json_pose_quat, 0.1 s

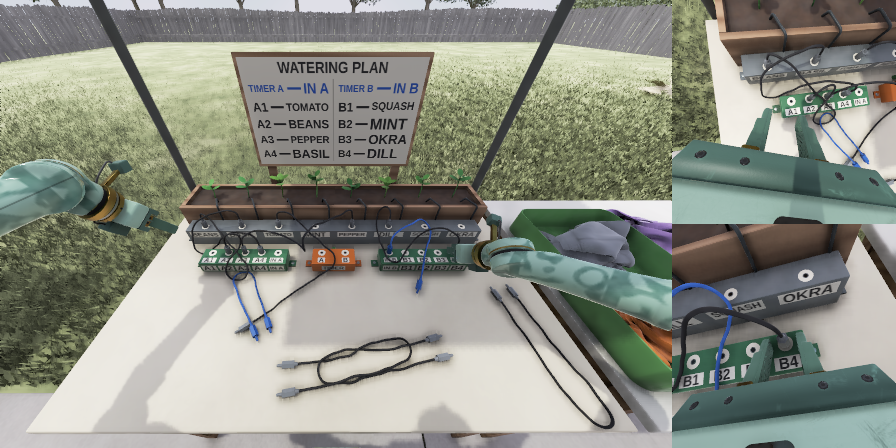R 592 -363 62, 70 -1 -71, 0 -100 2, 34. L 558 420 194, 47 -16 -87, -34 -94 -1, 34. Base. Head 0 43. Camera 159 0 573, 73 0 -68, 0 -100 0
{"right": {"position": [0.592, -0.363, 0.062], "rotation": [0.007, 0.924, 0.002, 0.381], "gripper": 0.034}, "left": {"position": [0.558, 0.420, 0.194], "rotation": [0.040, 0.952, -0.170, 0.252], "gripper": 0.034}, "base": [0.000, 0.000, 0.000], "head": [-0.002, 0.750]}

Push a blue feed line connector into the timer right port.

{"right": {"position": [0.592, -0.363, 0.063], "rotation": [0.008, 0.925, 0.002, 0.381]}}
